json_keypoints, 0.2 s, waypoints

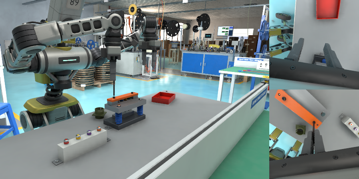R 453 -23 999, 0 0 -100, 79 -61 0, 5. L 375 310 1022, 0 0 -100, 100 0 0, 50. Base. Camera 1033 -564 1143, -63 74 -24, 75 66 2
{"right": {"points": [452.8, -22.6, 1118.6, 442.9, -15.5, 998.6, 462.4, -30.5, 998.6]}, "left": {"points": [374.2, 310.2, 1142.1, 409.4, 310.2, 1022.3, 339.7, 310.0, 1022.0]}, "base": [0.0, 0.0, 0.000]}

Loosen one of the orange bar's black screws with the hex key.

{"right": {"points": [452.3, -21.4, 1119.2, 447.7, -12.7, 999.2, 456.5, -30.6, 999.2]}, "left": {"points": [374.2, 310.2, 1142.0, 409.4, 310.3, 1022.1, 339.7, 310.1, 1021.9]}}
